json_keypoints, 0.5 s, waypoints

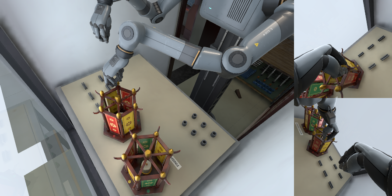R 576 -269 336, 0 1 -100, 87 50 0, 0, tips 17 41 123, 24 53 125, 6 50 124, -13 41 61. L 636 -91 253, -15 0 -99, -99 7 15, 8, tips 16 -34 123, 24 -57 125, 6 -60 124, -13 -42 57. Base. Camera 827 353 748, -39 -47 -79, -80 60 4
{"right": {"points": [576.4, -270.2, 455.5, 567.5, -274.5, 335.5, 584.9, -264.5, 335.5], "thumb": [16.6, 41.4, 122.9], "index": [24.0, 52.6, 124.6], "middle": [5.6, 50.0, 123.8], "ring": [-13.3, 41.5, 60.7]}, "left": {"points": [653.0, -91.0, 371.3, 621.6, -89.8, 254.7, 649.5, -91.7, 250.5], "thumb": [16.3, -33.7, 123.4], "index": [24.4, -57.2, 125.0], "middle": [5.6, -59.6, 124.4], "ring": [-13.5, -42.2, 57.1]}, "base": [0.0, 0.0, 0.000]}

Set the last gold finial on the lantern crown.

{"right": {"points": [576.5, -270.2, 455.5, 567.6, -274.4, 335.5, 585.0, -264.5, 335.5], "thumb": [17.6, 44.4, 122.0], "index": [24.0, 49.8, 123.9], "middle": [5.6, 49.3, 123.4], "ring": [-13.4, 41.7, 60.7]}, "left": {"points": [652.4, -91.2, 369.8, 625.9, -90.4, 252.3, 645.7, -91.7, 249.6], "thumb": [19.3, -44.7, 120.4], "index": [23.4, -50.3, 123.0], "middle": [5.6, -54.1, 121.9], "ring": [-13.4, -42.7, 56.6]}, "base": [0.1, 0.0, 0.000]}
